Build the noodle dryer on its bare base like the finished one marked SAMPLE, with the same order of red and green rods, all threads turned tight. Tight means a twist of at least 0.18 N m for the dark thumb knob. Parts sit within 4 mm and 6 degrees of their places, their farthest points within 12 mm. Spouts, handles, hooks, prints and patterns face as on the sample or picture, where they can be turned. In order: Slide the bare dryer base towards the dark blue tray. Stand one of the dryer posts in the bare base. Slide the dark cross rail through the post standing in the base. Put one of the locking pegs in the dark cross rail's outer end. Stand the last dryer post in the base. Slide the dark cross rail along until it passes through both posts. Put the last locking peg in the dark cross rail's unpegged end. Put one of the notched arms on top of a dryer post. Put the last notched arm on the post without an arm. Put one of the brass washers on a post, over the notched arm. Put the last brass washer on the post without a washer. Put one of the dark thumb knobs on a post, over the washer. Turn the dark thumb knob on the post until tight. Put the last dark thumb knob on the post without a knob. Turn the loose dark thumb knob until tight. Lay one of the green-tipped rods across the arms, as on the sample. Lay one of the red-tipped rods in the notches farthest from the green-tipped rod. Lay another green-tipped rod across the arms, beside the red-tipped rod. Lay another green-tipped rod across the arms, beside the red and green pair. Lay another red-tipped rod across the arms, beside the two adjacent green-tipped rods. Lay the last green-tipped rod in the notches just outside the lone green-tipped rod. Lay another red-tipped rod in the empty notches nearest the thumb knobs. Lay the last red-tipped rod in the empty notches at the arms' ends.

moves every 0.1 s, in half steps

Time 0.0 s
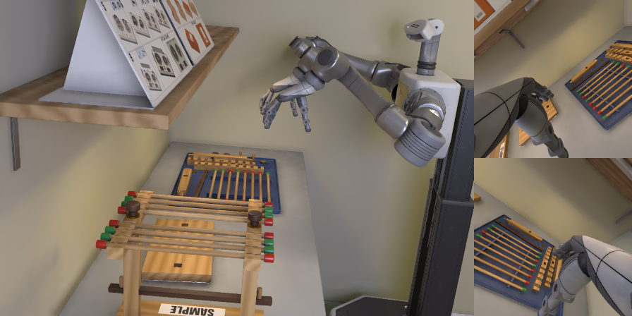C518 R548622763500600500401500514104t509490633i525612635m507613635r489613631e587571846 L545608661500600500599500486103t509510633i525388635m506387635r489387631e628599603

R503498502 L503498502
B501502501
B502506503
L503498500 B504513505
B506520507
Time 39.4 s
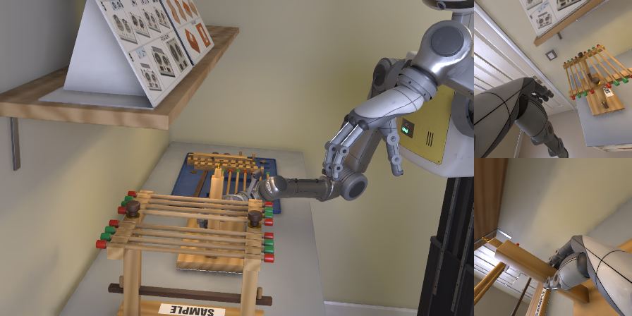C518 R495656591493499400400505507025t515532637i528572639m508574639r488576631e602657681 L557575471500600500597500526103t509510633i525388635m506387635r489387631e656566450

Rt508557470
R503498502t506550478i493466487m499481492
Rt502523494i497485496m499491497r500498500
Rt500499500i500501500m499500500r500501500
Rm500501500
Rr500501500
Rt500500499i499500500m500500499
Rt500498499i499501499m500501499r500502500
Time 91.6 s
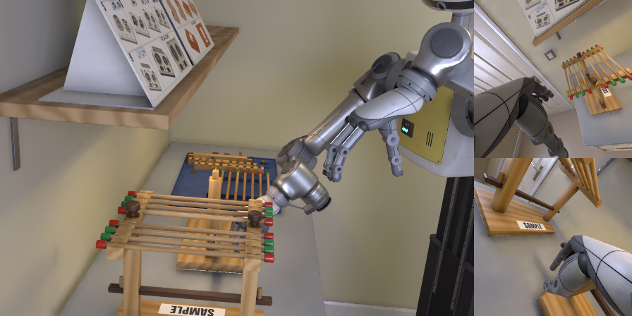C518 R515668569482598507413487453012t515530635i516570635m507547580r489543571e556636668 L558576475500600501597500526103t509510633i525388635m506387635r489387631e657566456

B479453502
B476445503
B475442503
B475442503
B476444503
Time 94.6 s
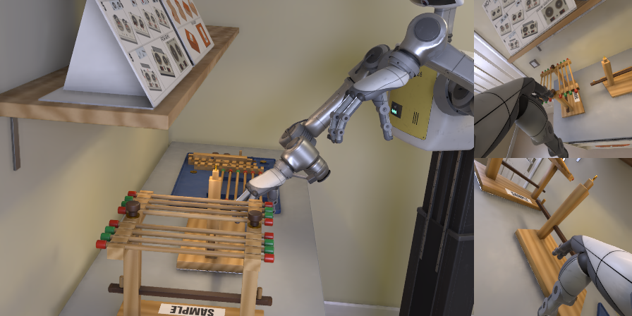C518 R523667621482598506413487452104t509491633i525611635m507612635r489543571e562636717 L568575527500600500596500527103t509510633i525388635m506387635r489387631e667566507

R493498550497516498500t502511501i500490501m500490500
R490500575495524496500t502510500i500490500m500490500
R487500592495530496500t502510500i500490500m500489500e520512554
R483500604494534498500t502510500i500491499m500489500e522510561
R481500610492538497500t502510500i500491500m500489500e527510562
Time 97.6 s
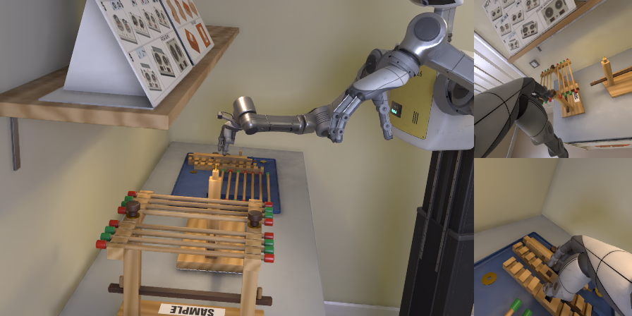C518 R497669787482598497485500599034t514525634i525576636m507576635r489543571e596631780 L568575527500600500596500527103t509510633i525388635m506387635r489387631e667566507

R487500589501530506500e476488499
R491498570500524503500e478488499
R495498548500516503500
R498498523
R500498507502502501500
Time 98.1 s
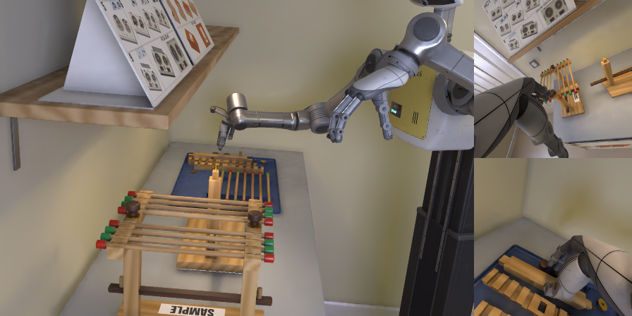C518 R494670803479598500503500600034t514525634i525576636m507576635r489543571e592629781 L568575527500600500596500527103t509510633i525388635m506387635r489387631e667566507

hold
hold
hold
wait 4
R504498498
hold
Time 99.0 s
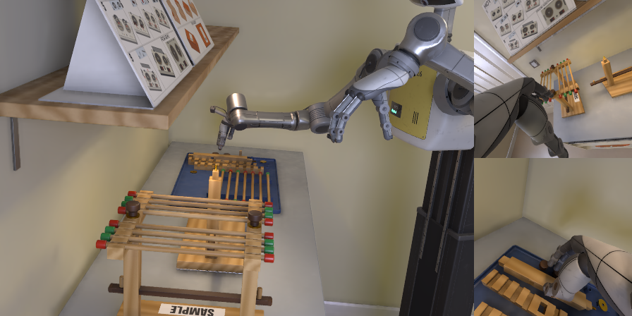C518 R494669803479598501504500600034t514525634i525576636m507576635r489543571e592629780 L568575527500600500596500527103t509510633i525388635m506387635r489387631e667566507

hold
R500518503
R498536506
R497544508
R500544507
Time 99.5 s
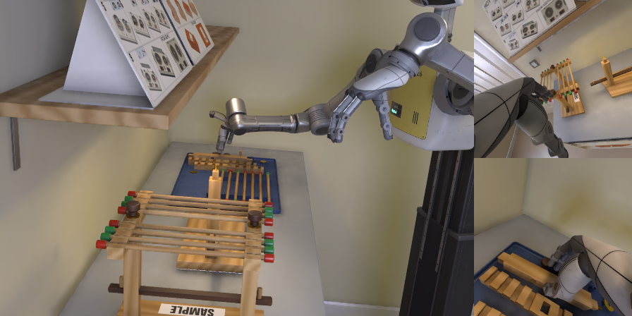C518 R493676804479598501504500600034t514525634i525576636m507576635r489543571e592630779 L568575527500600500596500527103t509510633i525388635m506387635r489387631e667566507

R502538504
R502528501
R503514500
hold
hold
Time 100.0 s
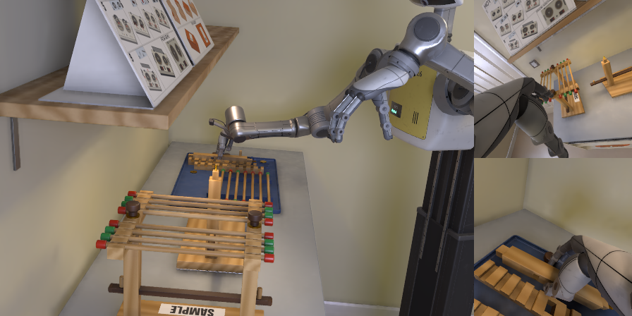C518 R493682805479598501504500600034t514526634i525576636m507576635r489543571e592632777 L568575527500600500596500527103t509510633i525388635m506387635r489387631e667566507

hold
Rt502515501i501491501m500491502
Rt503519499m500491501
Rt503519498i501491500m500490500
Rt505529494i499489499m500487498
Rt506533491i499487498
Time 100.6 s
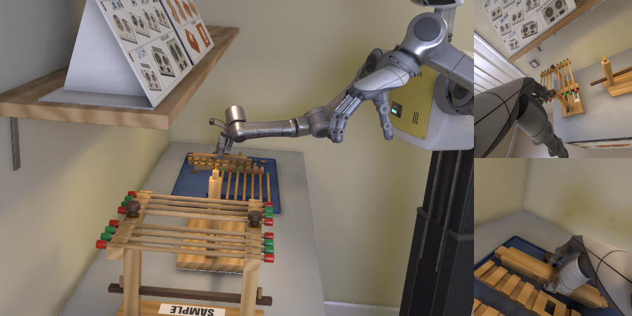C518 R493682804479598501504500600026t515531637i528573638m508573639r489543571e592632777 L568575527500600500596500527103t509510633i525388635m506387635r489387631e667566507

Rt507534490
Rt507535489m499486496
hold
hold
R500484503
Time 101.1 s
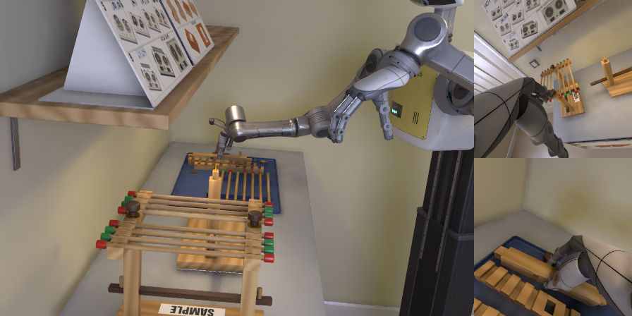C518 R493681804479598501504499600026t515533637i529574639m508575640r489543571e592632777 L568575527500600500596500527103t509510633i525388635m506387635r489387631e667566507

R500464500e496486512
R502442491502496501500e501484518
R508434476507490500500e509488519
R512446457514480501500e517496515
R514464441520472503500e523502509
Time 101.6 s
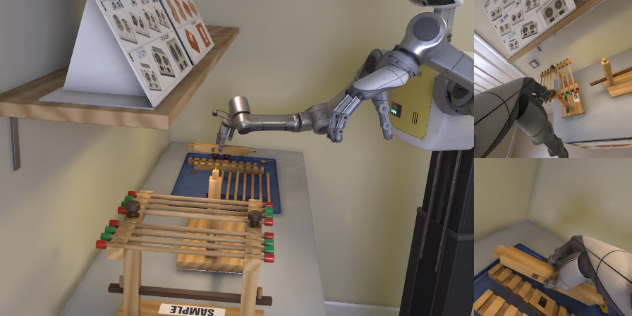C518 R494669798478597506493492599025t515534637i529575639m508576640r489543571e594630781 L568575527500600500596500527103t509510633i525388635m506387635r489387631e667566507

R514476433523470502500e524504508
R514480433523470502500e521502508
R513480435522468501500e518500509
R513480435520468503500e516498509
R514480433520468503500e510496510
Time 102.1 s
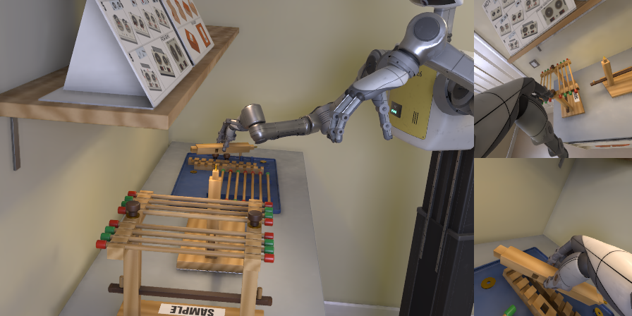C518 R497663781472594520467471590025t515533637i529575639m508575640r489543571e601630784 L568575527500600500596500527103t509510633i525388635m506387635r489387631e667566507

R512480432523470502500e504494508
R510480433524470501500
R507480433523470499500
R508482432523470499500
R507484433524470498500
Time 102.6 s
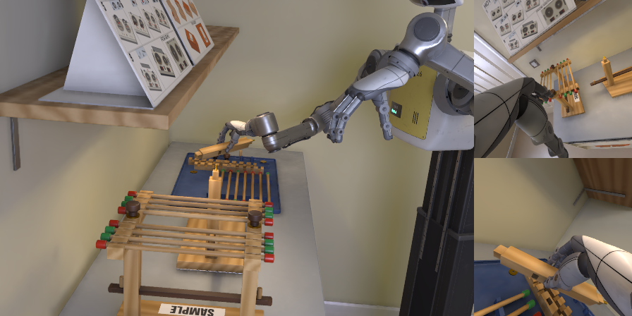C518 R499659763465588532445453569025t515533637i529575639m508575640r489543571e601629785 L568575527500600500596500527103t509510633i525388635m506387635r489387631e667566507

R507486433526472499500e481492499
R505486432526472499500
R504484431524472498500
R502486432525472496500
R501486431527472497500e468494489
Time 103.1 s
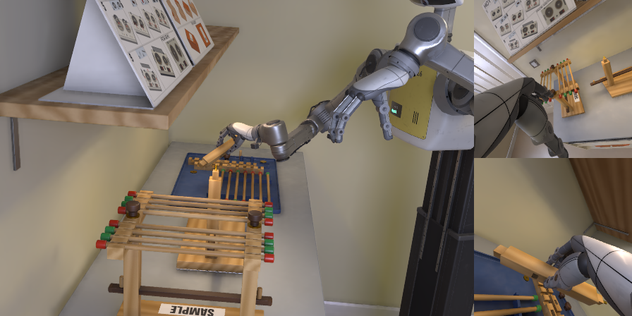C518 R499655746458580543429441540025t515533637i529575639m508575640r489543571e595628783 L568575527500600500596500527103t509510633i525388635m506387635r489387631e667566507

R501488431527472497500e467494488
R501488431526472499500e469496488
R502488432526472499500e471498486
R502488432526472499500e471496486
R501488434526472499500
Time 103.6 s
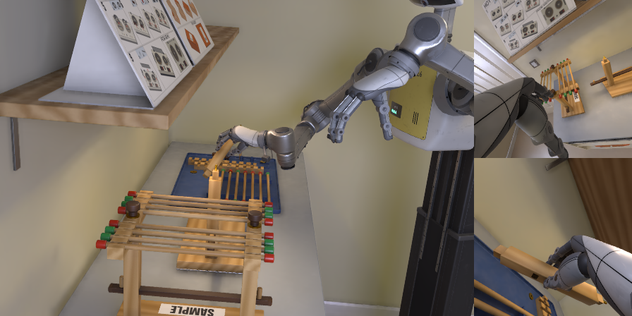C518 R499652727447569549423436506025t515533637i529575639m508575640r489543571e588627780 L568575527500600500596500527103t509510633i525388635m506387635r489387631e667566507

R501490434524472501500
R503490435526470502500
R504490436525470503500e472492487
R504490436525470503500e469488488
R503492438525472503500e472490487
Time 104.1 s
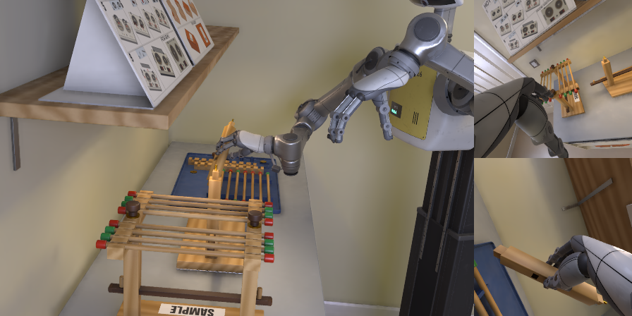C518 R499649710432556548428438470025t515533637i529575639m508575640r489543571e581626776 L568575527500600500596500527103t509510633i525388635m506387635r489387631e667566507

R503492438524470505500e473490485
R504492436524470505500e472490487
R503492438525470503500e472488487
R503492438525472503500e471486489
R505492439525472503500
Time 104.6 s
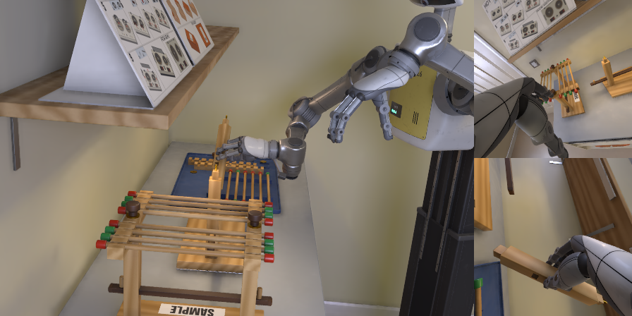C518 R499647692419542541442446439025t515533637i529575639m508575640r489543571e574623772 L568575527500600500596500527103t509510633i525388635m506387635r489387631e667566507

R505494439525472503500
R505494439525472503500
R505494442525472503500
R505496442526472502500e467480484
R505496442528472503500e463476480
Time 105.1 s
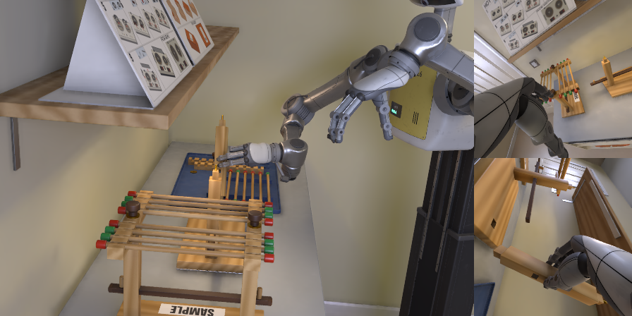C518 R500646675409531528461462416025t515534637i529575639m508576640r489543571e567620768 L568575527500600500596500527103t509510633i525388635m506387635r489387631e667566507

R507496440528472503500e464478478
R507498440528474503500e465480477
R505498442528474503500
R507498443529474501500
R507498443529474501500
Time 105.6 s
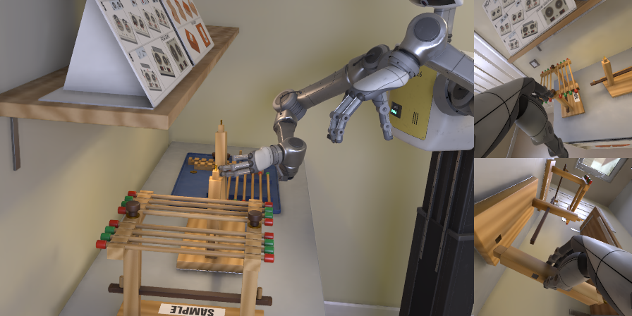C518 R501645659404523513484486402025t515534637i529575639m508576640r489543571e558615762 L568575527500600500596500527103t509510633i525388635m506387635r489387631e667566507

R505498446524476501500
R501502454520480503500e468476472
R492508464513488502500
R483512475507494500500
R488508489
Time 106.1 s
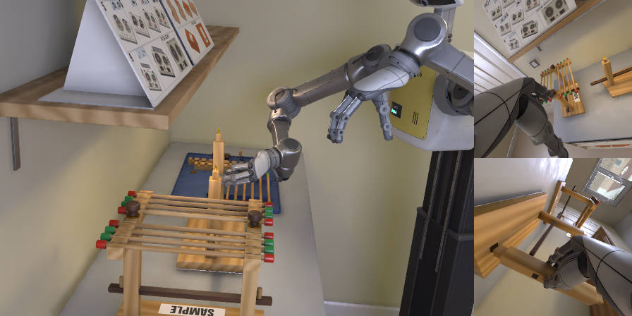C518 R499648648402520504496500400025t516534637i529575639m508576640r489543571e551611754 L568575527500600500596500527103t509510633i525388635m506387635r489387631e667566507

hold
hold
hold
hold
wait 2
R502498501
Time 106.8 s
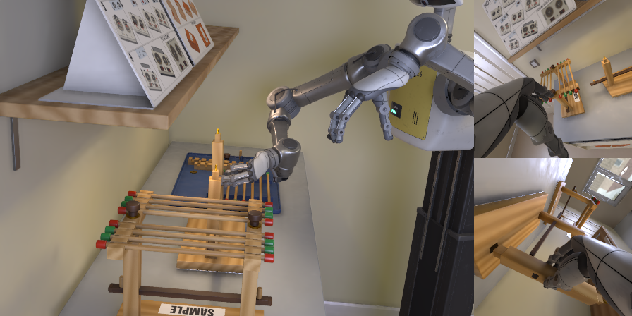C518 R498648648402521504496500400025t516534637i529575639m508576640r489543571e551611754 L568575527500600500596500527103t509510633i525388635m506387635r489387631e667566507

R503498502499498502500
R504500508495496504500
R506504512492494507500
R506506512492494507500
R507508508494494505500
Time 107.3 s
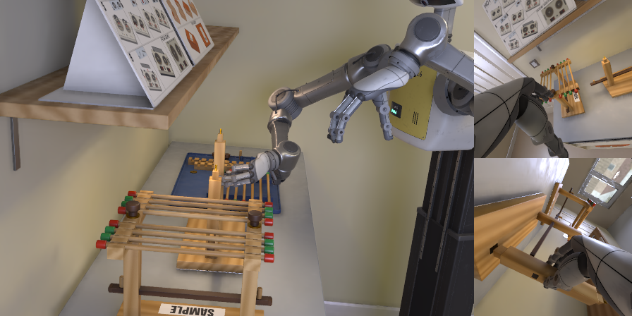C518 R499649649402517499500496400025t516534637i529575639m508576640r489543571e553612757 L568575527500600500596500527103t509510633i525388635m506387635r489387631e667566507

R504508505
R500506503
R502506501
R502506501
hold
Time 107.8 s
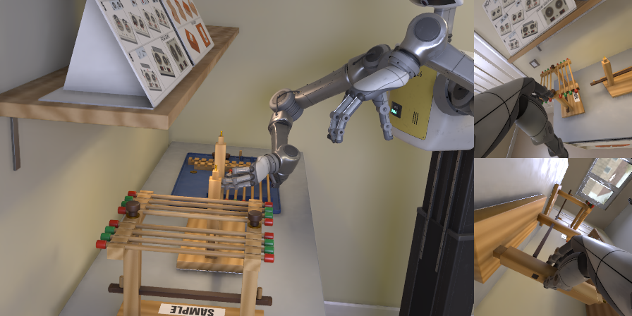C518 R499651649401516498501494400025t515534637i529575639m508576640r489543571e554614757 L568575527500600500596500527103t509510633i525388635m506387635r489387631e667566507

hold
hold
Rt503519495i496481495m498483493
R502504504t505536487i494473492m497475489r500501498
R502508504t508552475i492466488m497468484r500500497
R500510503t509559469i493467487m498468485r500500497
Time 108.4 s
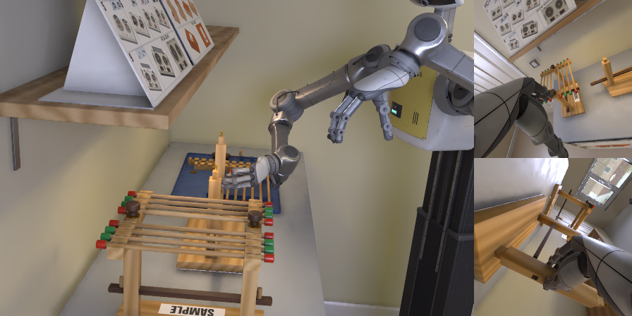C518 R499651649401516498501495400025t515531637i525571638m507572639r489544569e554614757 L568575527500600500596500527103t509510633i525388635m506387635r489387631e667566507

R500512503t509559470i496467487m498470485r500500497
R502514501497500500500t509559470m498471486r500500497
R503516500t508559470r500500497
R500522503t508559470i496468488r500501497
R498524506t508559470i495469488r500501497
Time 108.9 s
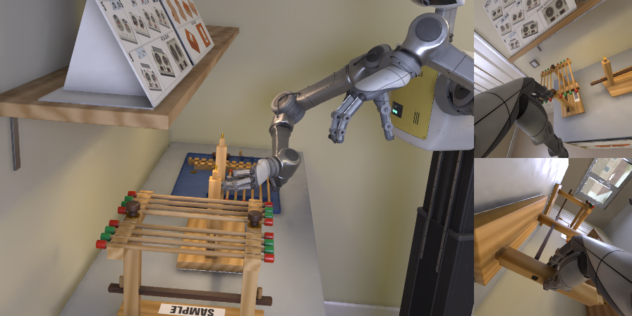C518 R500652649401515498501493400024t515531637i526571638m511572639r489544565e555616756 L568575527500600500596500528103t509510633i525388635m506387635r489387631e667566507

R500522507t508559470r500501497
R502520504500498497500t508559470i501468488r500501497
R502522501t509559470i501466486m496469484
R502524501t509559470i500466486r500501499
R500526503t509559470r500501499
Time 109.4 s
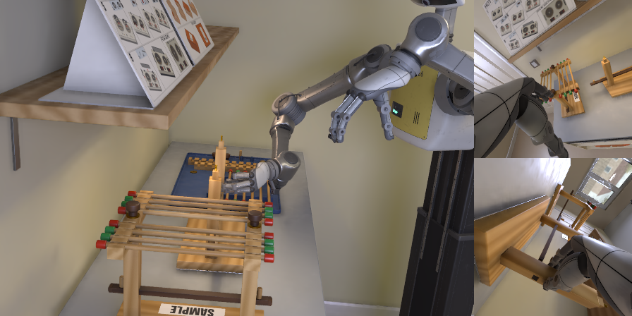C518 R500655649401515498501494400025t515530637i524571638m508571639r489546561e556617755 L568575527500600500596500527103t509510633i525388635m506387635r489387631e667566507

R499524504t509559470
R501522506t509559470
Rt509559470
Rt509559470
Rt509559470
Rt509559470
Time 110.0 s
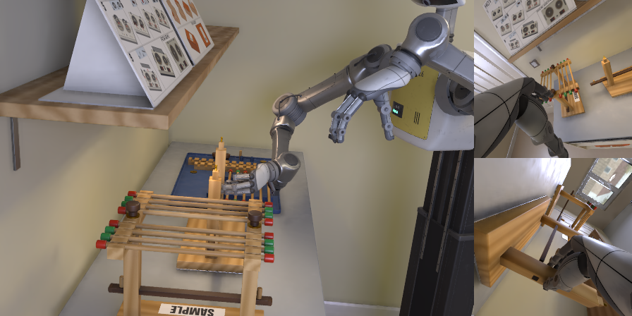C518 R500656649401514498501494400025t515530637i525570638m507571639r489546560e556618755 L568575527500600500596500527103t509510633i525388635m506387635r489387631e667566507

R500514507t509559470e496494499
R500506507t509559470
R501500506t509559470
R501496506t509559470
Rt509559470
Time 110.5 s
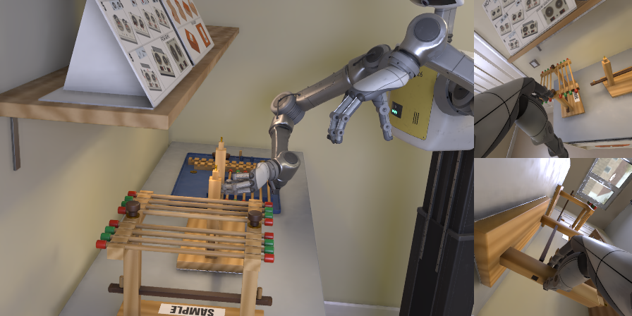C518 R499655649401516498501494400024t515531637i526571638m508572639r489546560e555616756 L568575527500600500596500527103t509510633i525388635m506387635r489387631e667566507

Rt509559470
Rt509559470
Rt509559470
Rt509559470
Rt509559470
Rt509559470
R499496504t509559470
Rt509559470
Rt509559470
Rt509559470
Rt509559470
Rt509559470
Rt509559470
Rt509559470
Rt509559470
R501494506t509559470
Rt510559470
R499492504t510559470
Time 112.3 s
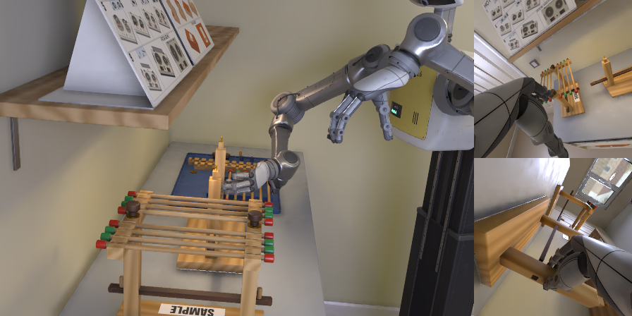C518 R499655649401516498501494400024t515531637i526571638m508572639r489546560e555616756 L568575527500600500596500527103t509510633i525388635m506387635r489387631e667566507

Rt510559470
Rt510559470
Rt510559470
Rt510559470
Rt510559470
R502494504t507547481i496474491m498475489
R502496504t502517496i499491498m499491497
R499496504t500499500i501500500m499500500
Ri501500500m499500500
R500498503i499500500m500500499
R500498503t500500499i499500499m500500499
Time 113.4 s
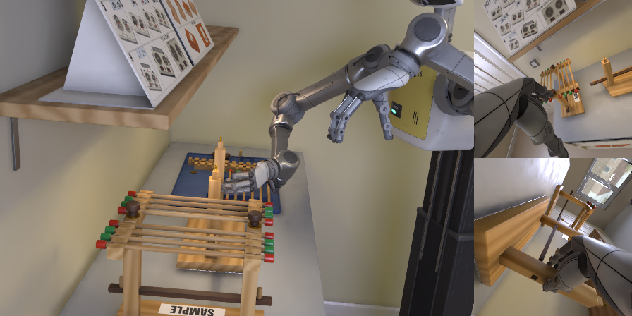C518 R499655649401516498501494400029t515528638i526573639m508574639r489546560e555616756 L568575527500600500596500527103t509510633i525388635m506387635r489387631e667566507

Rt500498499i499502499m500502499
Rt500497498i499503498m499503498r500499503
Rt500497498i500502498m499503497r500499506
Rt500498498i500503498m499504497r500499507
Rt500497499i501504499m500505499r500499506
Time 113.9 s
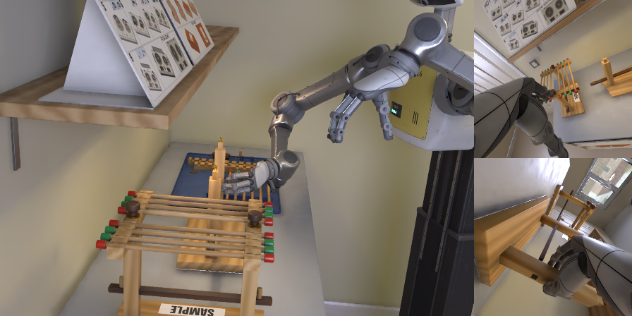C518 R499655649401516498501494400036t514525635i525576636m507578636r489545566e555616756 L568575527500600500596500527103t509510633i525388635m506387635r489387631e667566507

Rt499495500i500507500m500507500r500499505
Rt499496500i500504500m500505500
Ri500501500m500501500r500499502
R505498504
R518496503m500497500
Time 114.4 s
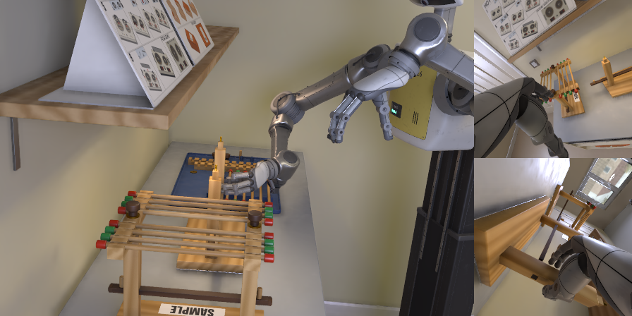C518 R499655649401516498501494400045t514521635i525581635m507583636r489543571e555616756 L568575527500600500596500527103t509510633i525388635m506387635r489387631e667566507

R532494504
R543490502m500498500
R544490500497502498500
R532492494490508493500e507518488
R513494485484516488500
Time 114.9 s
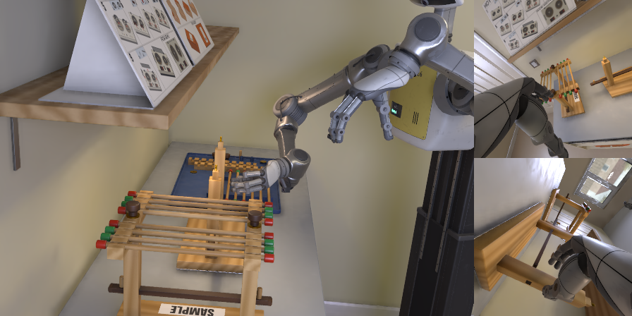C518 R508653649402517498500492400044t514521635i525581635m507581636r489543571e558619757 L568575527500600500596500527103t509510633i525388635m506387635r489387631e667566507

R501494478479520485500
R493494475476522482500
R491494476474522481500
R492492477474522481500
R491492479476522482500e505528452
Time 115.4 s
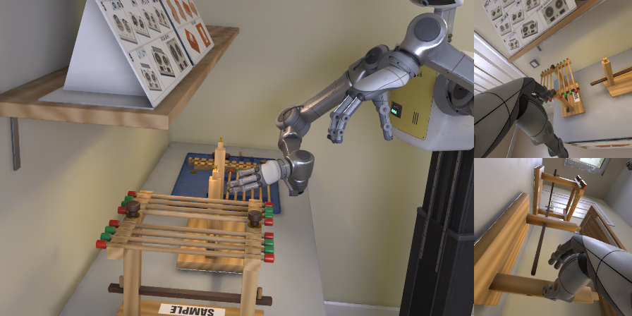C518 R507653643407535512477472407044t514521635i525581635m507581636r489543571e561628746 L568575527500600500596500527103t509510633i525388635m506387635r489387631e667566507

R489494477476522482500e505526449
R491494476476522482500e507524446
R491492476477524481500
R491492476477524481500
R489492477477522481500
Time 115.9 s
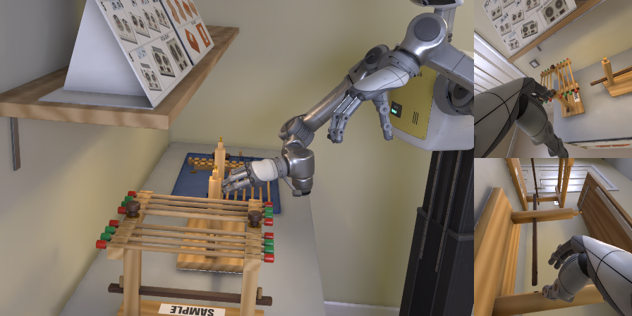C518 R504653636419555521452460422044t514521635i525581635m507581636r489543571e563635733 L568575527500600500596500527103t509510633i525388635m506387635r489387631e667566507

R489492477477522481500
R488492476478522479500
R488494476479522477500
R488492476479522477500
R489492477479524477500e501502441
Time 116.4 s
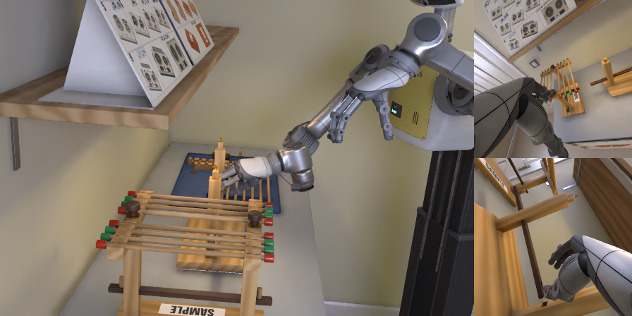C518 R501652629437574523430458442044t514521635i525581635m507581636r489543571e566638718 L568575527500600500596500527103t509510633i525388635m506387635r489387631e667566507

R489492477479524477500
R487494478482522477500
R487494478481522476500
R487492478481522476500
R488492479481522476500
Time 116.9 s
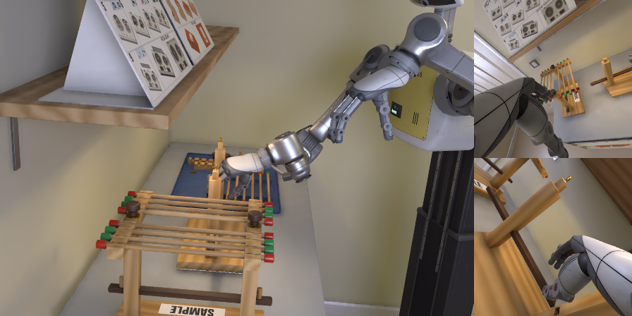C518 R498652623460590520412468466044t514521635i525581635m507581636r489543571e566638703 L568575527500600500596500527103t509510633i525388635m506387635r489387631e667566507

R487494478482520477500
R487494478482520477500
R485494479482522474500
R485494479482522474500
R487494481482520477500
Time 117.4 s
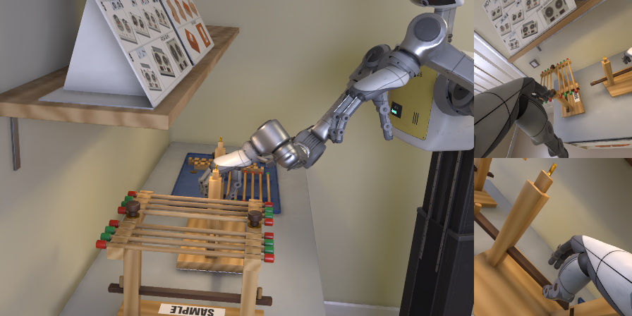C518 R495651616485598509402486489044t514521635i525581635m507581636r489543571e566633689 L568575527500600500596500527103t509510633i525388635m506387635r489387631e667566507

R490494483485516479500
R492496487487514483500e486474475
R494496491491510489500e482476487
R496496499496506495500e488484493
hold
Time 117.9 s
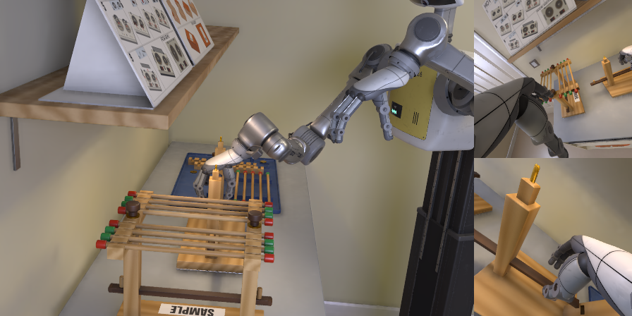C518 R493651612500600501400500500044t514521635i525581635m507581636r489543571e564628683 L568575527500600500596500527103t509510633i525388635m506387635r489387631e667566507

R502498504500500500500
R503498502
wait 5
R501498506
hold
hold
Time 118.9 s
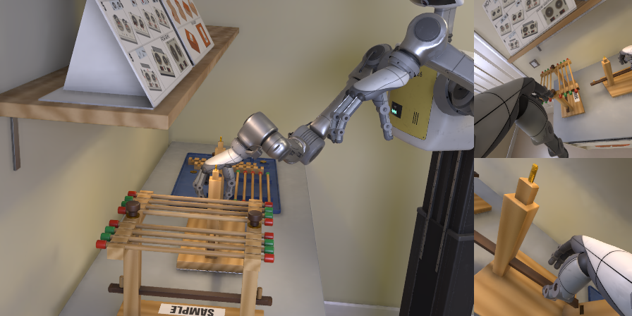C518 R493651612500600501400500500044t514521635i525581635m507581636r489543571e564628683 L568575527500600500596500527103t509510633i525388635m506387635r489387631e667566507

R502498504
hold
R502500504
R503512500498500499500
R504526498
R504534498
R503534500
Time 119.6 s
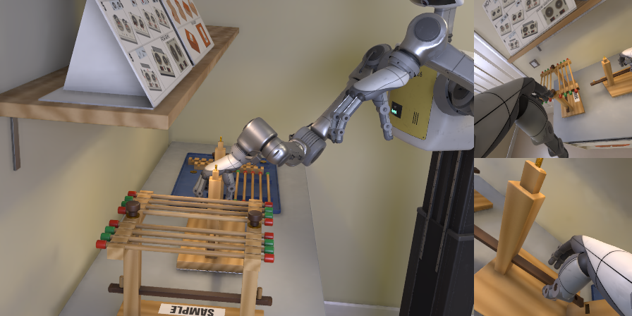C518 R494656611500600500400500500044t514521635i525581635m507581636r489543571e565630683 L568575527500600500596500527103t509510633i525388635m506387635r489387631e667566507

R502530501497500500500
R502522504
R502512504
hold
hold
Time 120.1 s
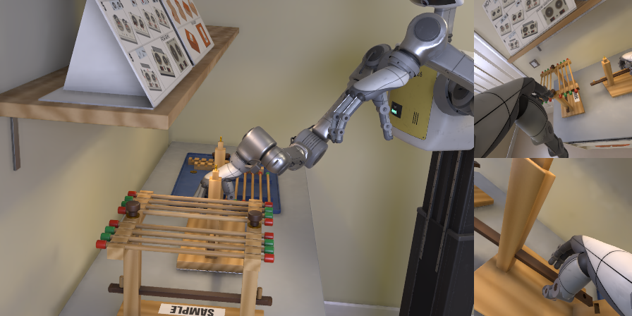C518 R494661611500600499400500500044t514521635i525581635m507581636r489543571e567632684 L568575527500600500596500527103t509510633i525388635m506387635r489387631e667566507

hold
Rt503517500i500491501m500489501
Ri501492501m500490501
Ri501491501m500489501
Ri499489499m500490498
Ri499490499m500492499
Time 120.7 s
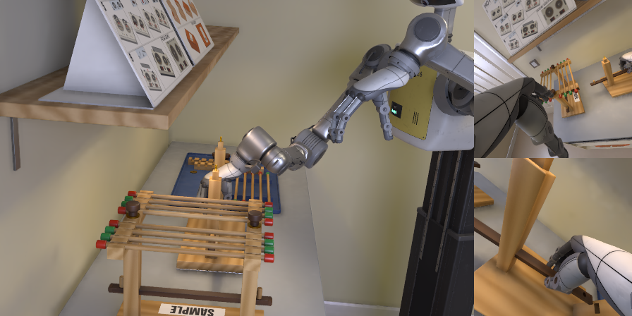C518 R494661611500600499400500500016t516537635i526569637m507568637r489543571e567632684 L568575527500600500596500527103t509510633i525388635m506387635r489387631e667566507

Rt501503499m499490497
Rt501506498i499493498m499488496
Rt502510497i498490497m499487494
Rt503514496i498489496m499487493
Rt504519494i498490496
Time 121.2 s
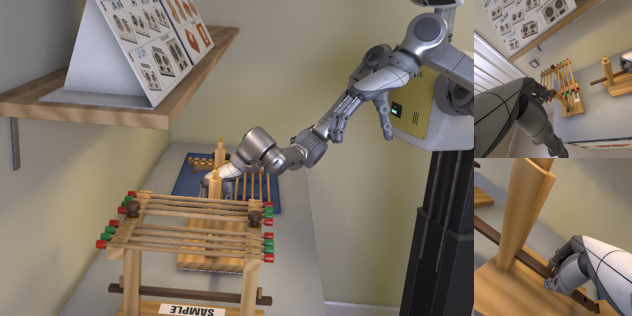C518 R494661611500600499400500500013t516533635i525562635m506562635r489543571e567632684 L568575527500600500596500527103t509510633i525388635m506387635r489387631e667566507

Rt504523493m499490494
hold
hold
R499496504e489492502
Re485490507
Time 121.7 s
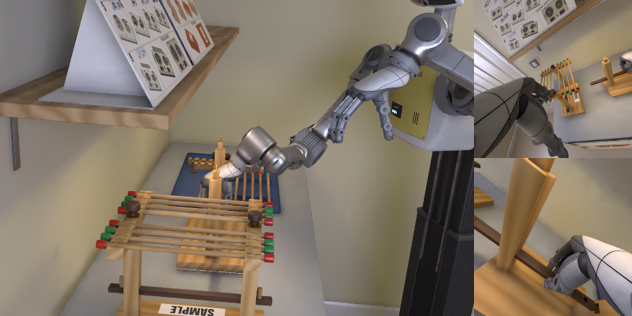C518 R494661611500600499400500500013t516534635i524563635m505562635r489543571e566631684 L568575527500600500596500527103t509510633i525388635m506387635r489387631e667566507

R501496506
hold
hold
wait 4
R501498506
R501498508
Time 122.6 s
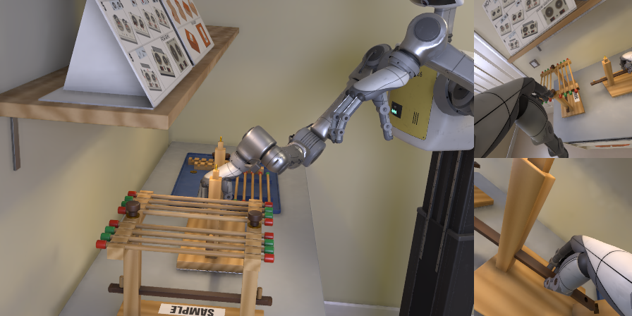C518 R494661612500600499400500500013t516534635i524563635m505562635r489543571e565631686 L568575527500600500596500527103t509510633i525388635m506387635r489387631e667566507

R500500510
R501500513
R501500513
R502498514e489496512
R502498514e484494515
